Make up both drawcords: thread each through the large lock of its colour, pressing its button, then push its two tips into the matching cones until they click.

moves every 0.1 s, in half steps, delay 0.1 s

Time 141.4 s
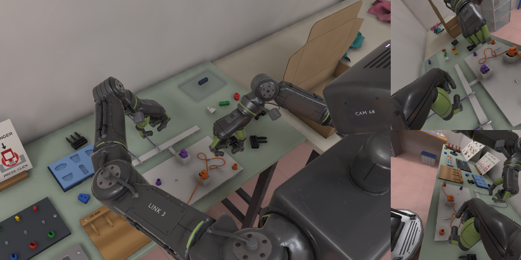C548 R541716420505597475404498473011t517528606i518565608m506543574r490540566l479539560e632692433 L487714436509599492423502436006t517468607i518437608m506457574r490460566l479461559e477663355

R476488511525510509500
R479490508521508507500
R485494504517506505500
R489496504511506505500
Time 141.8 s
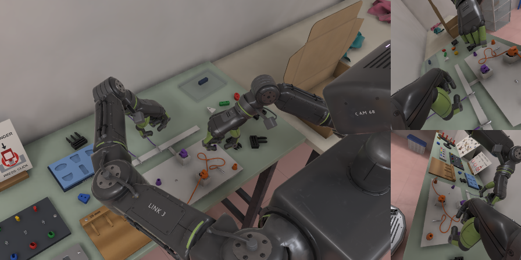C548 R535714423498600494402497479011t517528606i518565608m506543574r490540566l479539560e629691433 L487714436509599492423502436006t517468607i518437608m506457574r490460566l479461559e477663355

R496496500506502502500
hold
R501498498
hold
R501498498500502500500t500503501i500498500
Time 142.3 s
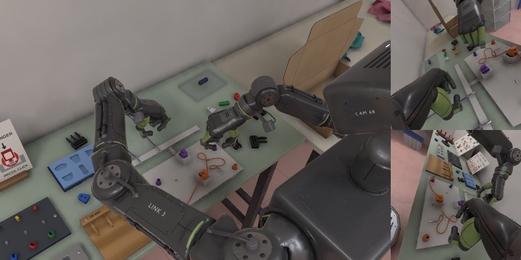C548 R535714424497600496402496480011t517528606i518565608m506543574r490540566l479539560e629692433 L487714436509599492423502436006t517468607i518437608m506457574r490460566l479461559e477663355

R503500497500512500500t500502500i500497499m500500499r500500499l500500499
R504504495500522500500t500504500i500496500m500501500r500501500l500500499
R505504493500530500500t500501499i500498499r500500499
R506504492500536500500t500502500i500499500m500500501r500500501l500500501
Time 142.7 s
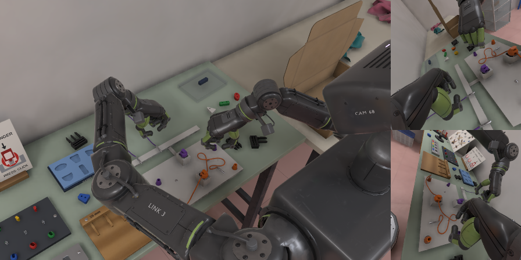C548 R535714423497600496400496491007t517531606i518562608m506544574r490540566l479539559e630693432 L487714436509599492423502436006t517468607i518437608m506457574r490460566l479461559e477663355

R506504492500538500500t500500499i500498499m500499500r500499500l501500500
R506506492500538500500t500500501i500500501r500500501
R506506492502536501500t500501500i500498500m500500499r500500499
R506506492502536501500t500499500i500500501m500501500r500501500
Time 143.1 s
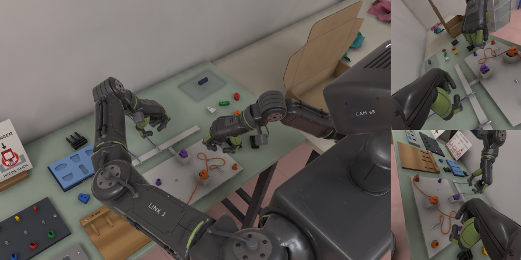C548 R536716422496600497402496520005t517532606i518561608m507543574r490540566l479539559e632697428 L487714436509599492423502436006t517468607i518437608m506457574r490460566l479461559e477663355

R506506492500536500500t500501500
R506504492500536500500l500500501
R506504492500538500500
R506506492500538500500
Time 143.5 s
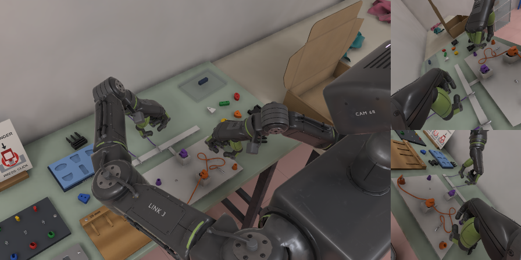C548 R538717420495600498413496550005t517533606i518561608m507544574r490541566l479539560e629703420 L487714436509599492423502436006t517468607i518437608m506457574r490460566l479461559e477663355

R505506493500536500500
R506506492501536498500r500499500
R506506492501536498500
R506508492500536500500
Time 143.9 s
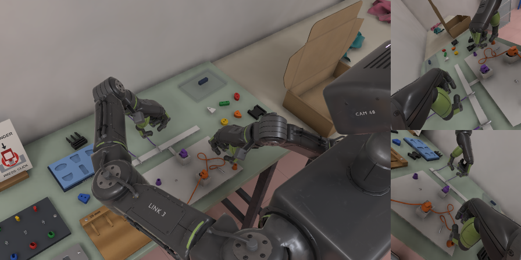C548 R539719419495600500428497570005t517533606i518561608m507544574r490540566l479539560e626707416 L487714436509599492423502436006t517468607i518437608m506457574r490460566l479461559e477663355

R507512494500534500500
R504516495500528500500t500499500
R502524496500516500500
R501526498503506499500
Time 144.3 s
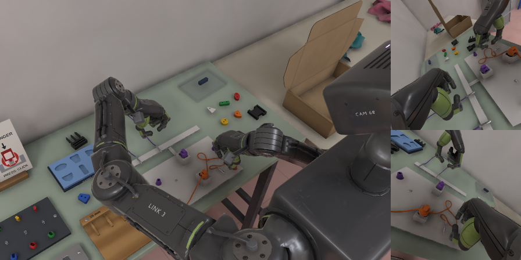C548 R540723418495600501447497585005t517533606i518561608m507544574r490540566l479539560e622711408 L487714436509599492423502436006t517468607i518437608m506457574r490460566l479461559e477663355

R503516499
R503504499500500500500
hold
hold
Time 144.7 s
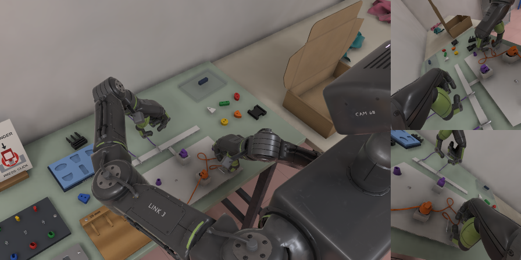C548 R540726418495600501447497585005t517532606i518561608m507544574r490540566l479539560e623711408 L487714436509599492423502436006t517468607i518437608m506457574r490460566l479461559e477663355

R501498498
R501502498
R502504496
R502506496
R501506498
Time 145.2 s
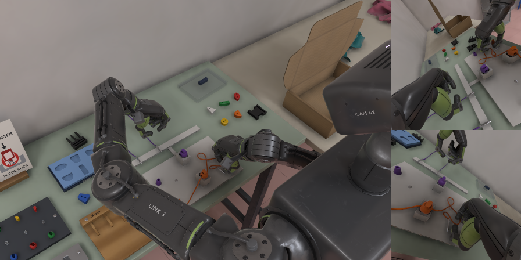C548 R540726418495600501447497585005t517532606i518561608m507544574r490540566l479539560e624711407 L487714436509599492423502436006t517468607i518437608m506457574r490460566l479461559e477663355

R503506499
R503506497
R501498498
hold
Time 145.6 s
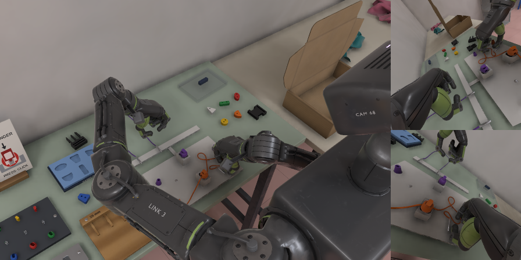C548 R540727418495600501447497585005t517532606i518561608m507544574r490540566l479539560e624711407 L487714436509599492423502436006t517468607i518437608m506457574r490460566l479461559e478663355

R500498500
hold
Ri500500499
hold
Rt500505500i500495500
R503500499
Ri500495500
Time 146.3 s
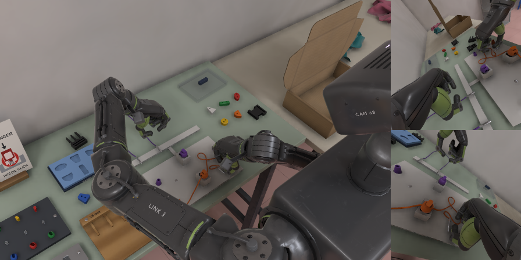C548 R540727418495600501447497585002t517535606i518559608m507544574r490540566l479539560e624711407 L487714436509599492423502436006t517468607i518437608m506457574r490460566l479461559e478663355

R501500498i500495500
Ri501495500
Rt500497500i500499500
Rt501501499i501498499r500500499l500500499
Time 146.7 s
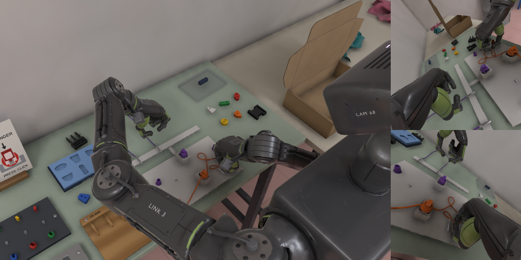C548 R540727418495600501447497585000t517537606i519553608m507544574r490540566l479539560e624711407 L487714436509599492423502436006t517468607i518437608m506457574r490460566l479461559e478663355

Rt501504498i501495498m500500497r500500497l500500497
Rt501507497i501494497
Ri501495498m500500497r500500497l501500497
R501500498t501506497i501495497m500500497r500500497l501501497
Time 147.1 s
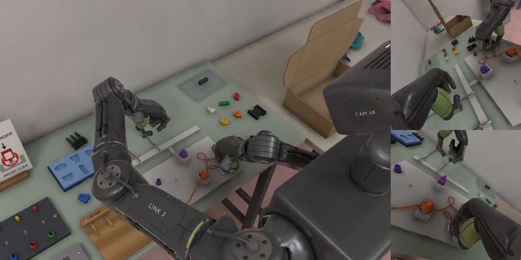C548 R540727418495600501447497585000t518538605i520551607m507544571r490540563l479539557e624711407 L487714436509599492423502436006t517468607i518437608m506457574r490460566l479461559e478663355

Rm500500497r500500497
Ri500494497m500500497r500500497l500500498
Rm500500497r500500497l500500498
Rm500500497l500500498
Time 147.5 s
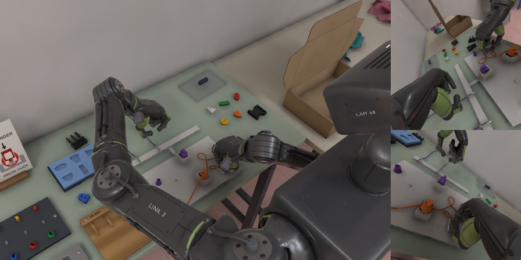C548 R540727418495600501447497585000t518538605i520550607m507544567r490540560l479540554e624711407 L487714436509599492423502436006t517468607i518437608m506457574r490460566l479461559e478663355

Rt500507497m500500497r500501498l500501498
Rm500500497
Rm500501498l500501499
Rr499501499l500501499
